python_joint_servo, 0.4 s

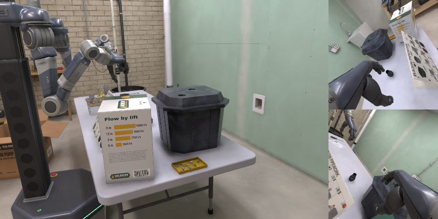R joints 43 13 -26 127 55 -91 -33, 420 -140 935, 30 29 -91, 66 63 42, 67, tips 15 6 125, 24 88 125, 7 87 125, -10 40 66, -21 39 59. L joints 83 57 -59 95 87 -97 -50, 405 372 909, 0 -1 -100, -59 81 0, 74, tips 15 -3 124, 23 -91 125, 7 -92 125, -10 -40 66, -22 -39 60. Torso joints 513. Base. Camera 375 -1399 1107, 20 94 -28, 98 -22 -4
right.servo_j([0.758, 0.228, -0.461, 2.221, 0.958, -1.586, -0.569])
right.gripper.move(0.067)
right.move_thumb(0.015, 0.006, 0.125)
right.move_index(0.024, 0.088, 0.125)
right.move_middle(0.007, 0.087, 0.125)
right.move_ring(-0.010, 0.040, 0.066)
right.move_little(-0.021, 0.039, 0.059)
left.servo_j([1.453, 1.001, -1.025, 1.654, 1.525, -1.700, -0.879])
left.gripper.move(0.074)
left.move_thumb(0.015, -0.003, 0.124)
left.move_index(0.023, -0.091, 0.125)
left.move_middle(0.007, -0.092, 0.125)
left.move_ring(-0.010, -0.040, 0.066)
left.move_little(-0.022, -0.039, 0.060)
torso.move(0.513)
base.move(0.000, 0.000, 0.000)

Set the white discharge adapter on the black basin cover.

right.servo_j([0.757, 0.231, -0.461, 2.221, 0.958, -1.586, -0.566])
right.move_thumb(0.016, 0.005, 0.124)
right.move_index(0.024, 0.087, 0.126)
right.move_middle(0.006, 0.087, 0.124)
left.servo_j([1.604, 0.898, -1.006, 1.633, 1.373, -1.646, -0.848])
left.move_index(0.023, -0.092, 0.125)
left.move_little(-0.021, -0.039, 0.059)
